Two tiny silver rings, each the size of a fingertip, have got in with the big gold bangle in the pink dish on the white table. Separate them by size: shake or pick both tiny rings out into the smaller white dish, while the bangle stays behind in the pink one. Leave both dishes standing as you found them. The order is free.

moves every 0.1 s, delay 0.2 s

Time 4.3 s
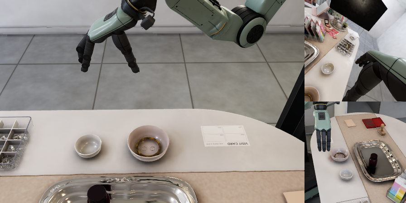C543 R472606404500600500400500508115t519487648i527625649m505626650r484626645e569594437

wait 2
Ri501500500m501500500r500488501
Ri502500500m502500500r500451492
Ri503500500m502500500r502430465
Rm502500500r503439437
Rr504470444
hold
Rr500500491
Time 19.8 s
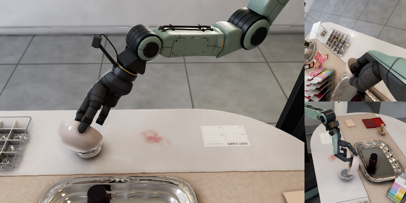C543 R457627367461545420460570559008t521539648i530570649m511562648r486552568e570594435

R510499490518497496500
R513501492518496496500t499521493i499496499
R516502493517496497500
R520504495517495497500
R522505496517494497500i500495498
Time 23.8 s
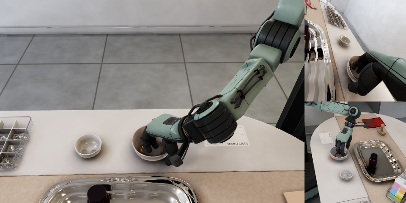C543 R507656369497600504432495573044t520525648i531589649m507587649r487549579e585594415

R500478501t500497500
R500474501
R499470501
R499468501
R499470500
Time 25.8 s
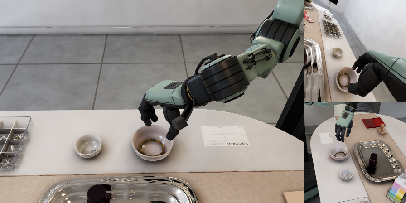C543 R506628370497600504432495573049t519522648i531590649m508590649r487548580e584592414

done
